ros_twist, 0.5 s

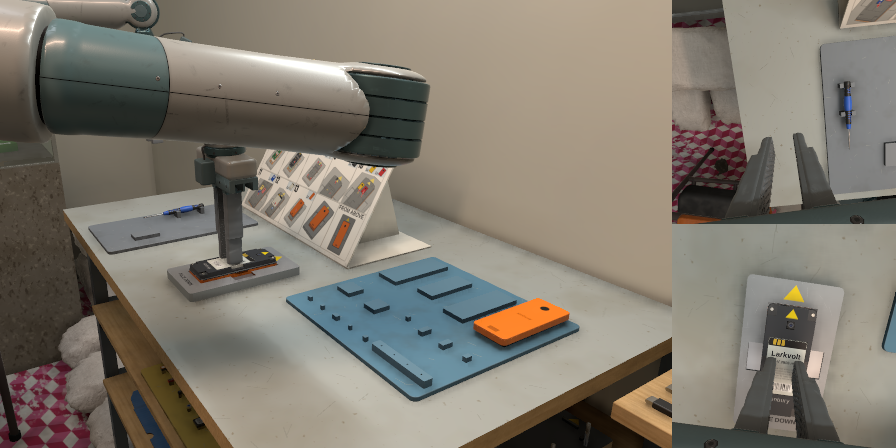R 502 -223 43, 0 0 -100, -45 -89 0, 19. L 734 172 157, 0 -1 -100, -41 -91 1, 23. Base. Camera -183 -810 402, 82 47 -33, 50 -87 0

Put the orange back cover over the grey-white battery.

right_twist: {linear: {x: 0.001, y: 0.000, z: 0.018}, angular: {x: 0.00, y: 0.00, z: 0.00}}
right_gripper: {position: 0.025}
left_twist: {linear: {x: -0.001, y: 0.000, z: 0.001}, angular: {x: 0.00, y: 0.00, z: 0.00}}
left_gripper: {position: 0.023}
cmd_vel: {linear: {x: 0.000, y: 0.000}, angular: {z: 0.000}}
